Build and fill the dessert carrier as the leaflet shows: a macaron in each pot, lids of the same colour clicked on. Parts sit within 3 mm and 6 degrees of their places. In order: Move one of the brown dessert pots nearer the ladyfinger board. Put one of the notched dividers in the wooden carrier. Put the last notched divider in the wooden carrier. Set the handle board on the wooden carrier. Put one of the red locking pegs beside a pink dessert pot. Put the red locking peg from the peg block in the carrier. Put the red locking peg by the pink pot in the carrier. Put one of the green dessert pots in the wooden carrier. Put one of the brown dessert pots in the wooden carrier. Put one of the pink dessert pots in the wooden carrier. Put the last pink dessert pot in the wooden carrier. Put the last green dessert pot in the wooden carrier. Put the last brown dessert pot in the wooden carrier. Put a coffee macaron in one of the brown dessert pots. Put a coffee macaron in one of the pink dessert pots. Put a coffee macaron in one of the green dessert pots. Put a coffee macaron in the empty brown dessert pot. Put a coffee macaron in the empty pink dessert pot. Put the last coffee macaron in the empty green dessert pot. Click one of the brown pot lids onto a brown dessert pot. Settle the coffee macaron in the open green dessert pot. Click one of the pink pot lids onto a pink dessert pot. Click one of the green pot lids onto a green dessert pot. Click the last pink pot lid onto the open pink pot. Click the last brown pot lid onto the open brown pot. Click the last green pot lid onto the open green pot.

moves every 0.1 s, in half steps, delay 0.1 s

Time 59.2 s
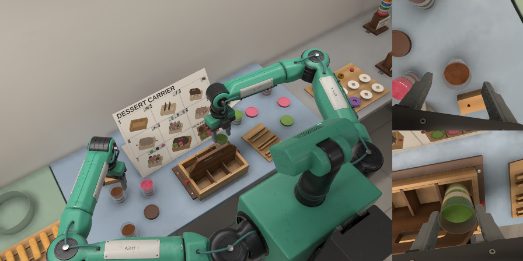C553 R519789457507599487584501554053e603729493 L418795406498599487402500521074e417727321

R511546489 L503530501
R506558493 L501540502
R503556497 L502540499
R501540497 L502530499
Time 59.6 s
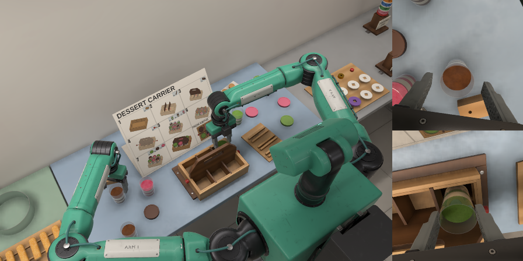C553 R520801455507599487584501554053e603735494 L418804407498599486402501521074e417730323

R504520498 L504518498
hold
L502500499
hold
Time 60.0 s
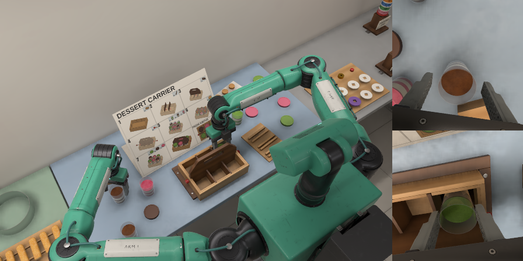C553 R520802455507599487584501554053e603736494 L418805406498599487402500521074e416731323

hold
R503502501500500500521 L504496498501500502475
hold
hold
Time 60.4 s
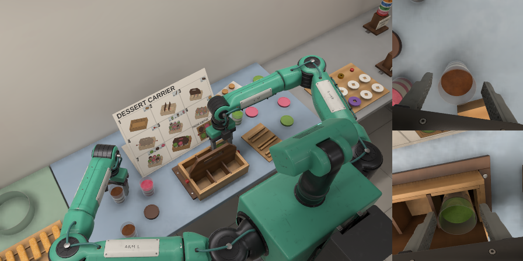C553 R520803455507599487584501554074e603736494 L418805406497599487402500521053e416731323

hold
R502486499 L502488499
R502468499 L502468499500500500495e502482504
R501456502 L505440502e502474506
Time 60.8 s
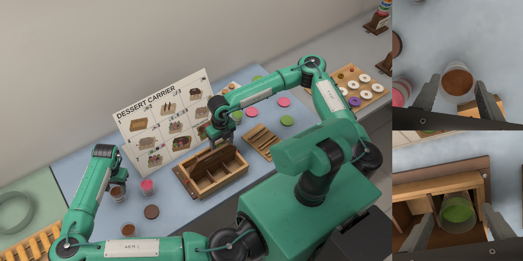C553 R520800455507599487584501554074e603735494 L418803406497599487402500521053e417729322

R497456510 L512414504500498500500
R494466522 L522408506500494500500
R495484535 L535414512500488500500
R509494553 L551430520497482499500
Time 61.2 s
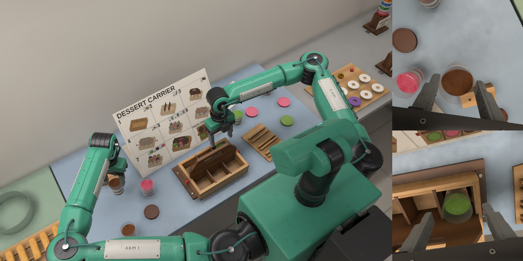C553 R518793461507599487584501554074e604732494 L423783409498599487401500515053e417724323

R531498570e539494506 L566446525497478499500
R550498585 L585464532500474500500
R564496593 L600482537500470500500e504480557
R569494595 L608494542499466498500e507478569
